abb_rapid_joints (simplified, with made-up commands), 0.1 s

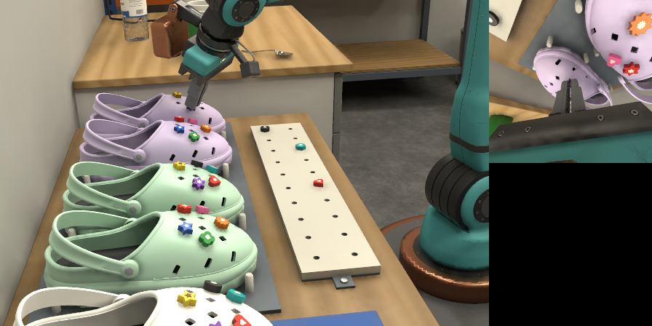R joints -32 -7 116 -28 58 58, 588 221 91, 42 -21 -88, 27 96 -11, 5. Camera 264 1239 446, 20 -89 -41, -98 -21 -3
MoveAbsJ [-31.7,-6.5,116.0,-28.1,58.5,58.4], v10, fine, tool0;
g_MoveTo 4.9;

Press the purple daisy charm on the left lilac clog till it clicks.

MoveAbsJ [-31.3,-5.7,117.1,-28.3,56.9,58.8], v50, fine, tool0;
g_MoveTo 7.4;
